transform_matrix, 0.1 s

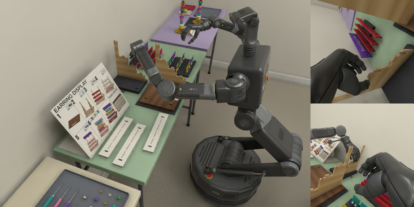R 460 -165 241, 25 60 -76, 71 42 56, 29, tips 15 25 124, 21 69 126, 4 69 126, -12 70 122, -27 72 109. L 718 94 149, 58 5 -82, -2 100 5, 24, tips 15 -27 124, 21 -66 125, 4 -66 125, -13 -66 121, -28 -69 110. Base. Camera -24 1233 977, 34 -67 -66, -89 -46 0
right matrix: -0.658 0.710 0.252 0.460 0.683 0.421 0.596 -0.165 0.317 0.565 -0.762 0.241; gripper: 0.029; thumb: 0.015 0.025 0.124; index: 0.021 0.069 0.126; middle: 0.004 0.069 0.126; ring: -0.012 0.070 0.122; little: -0.027 0.072 0.109
left matrix: -0.816 -0.017 0.577 0.718 0.014 0.999 0.050 0.094 -0.577 0.049 -0.815 0.149; gripper: 0.024; thumb: 0.015 -0.027 0.124; index: 0.021 -0.066 0.125; middle: 0.004 -0.066 0.125; ring: -0.013 -0.066 0.121; little: -0.028 -0.069 0.110
base: 0.000 0.000 0.000

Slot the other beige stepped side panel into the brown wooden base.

right matrix: -0.658 0.709 0.254 0.460 0.684 0.421 0.595 -0.165 0.315 0.565 -0.762 0.241; gripper: 0.030; index: 0.021 0.070 0.125; ring: -0.012 0.069 0.122
left matrix: -0.821 -0.039 0.569 0.704 -0.006 0.998 0.060 0.096 -0.570 0.046 -0.820 0.163; index: 0.021 -0.067 0.125
